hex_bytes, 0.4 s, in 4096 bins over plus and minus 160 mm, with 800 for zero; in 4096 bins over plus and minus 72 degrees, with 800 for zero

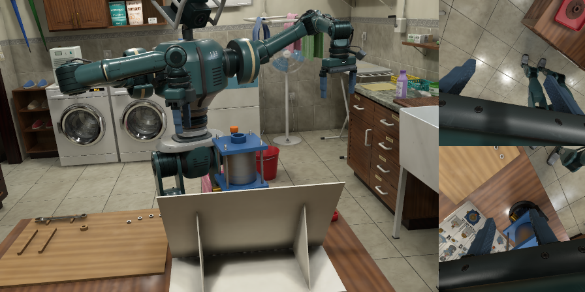R -129 323 1137, 1 100 -1, 31 1 95, 55. L 396 295 1357, 0 100 0, -91 0 -41, 110. Base. Camera 1463, -2 33 95, 100 6 0

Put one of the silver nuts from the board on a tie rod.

A547CBBEF7F48004C480D800800800800800800000800800800
